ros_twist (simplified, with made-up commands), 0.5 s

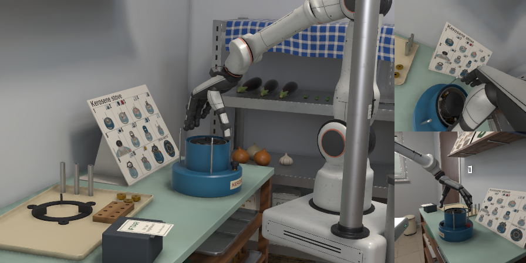R 552 3 187, 0 -1 -100, 100 -5 0, 136, tips 23 -22 172, 30 152 175, 5 155 175, -18 155 170, -39 148 145. Base. Camera -789 1433 607, 68 -70 -21, -72 -70 2

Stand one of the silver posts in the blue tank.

twist: {linear: {x: 0.001, y: -0.001, z: 0.004}, angular: {x: 0.00, y: 0.00, z: 0.00}}
gripper: {position: 0.136}
thumb: {thumb_x: -0.003, thumb_y: 0.003, thumb_z: 0.001}
index: {index_x: 0.001, index_y: -0.004, index_z: 0.001}
middle: {middle_x: 0.000, middle_y: 0.000, middle_z: 0.000}
ring: {ring_x: 0.000, ring_y: -0.015, ring_z: 0.002}
little: {little_x: 0.000, little_y: 0.002, little_z: -0.001}
cmd_vel: {linear: {x: 0.000, y: 0.000}, angular: {z: 0.000}}
